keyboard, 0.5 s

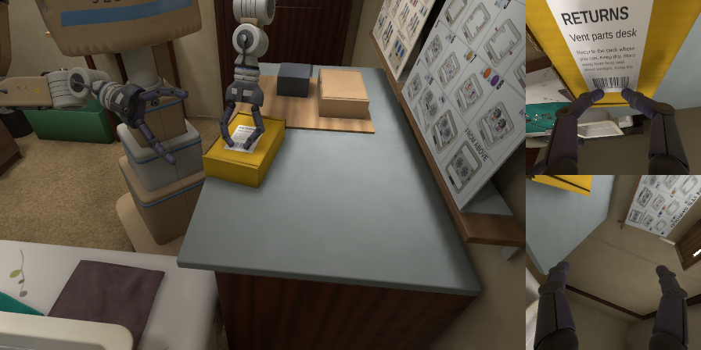R -175 348 527, 86 17 -48, 29 -94 19, 126, tips 0 -75 146, 0 74 147. L -56 455 624, -13 90 -41, 94 -1 -33, 25, tips 0 20 145, 0 -21 146. Base. Camera 535, 0 67 74, 100 -1 0

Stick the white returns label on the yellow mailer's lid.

R> s1 L> d10 r62 w29 z90 thumb 0 48 1 index 0 -47 2
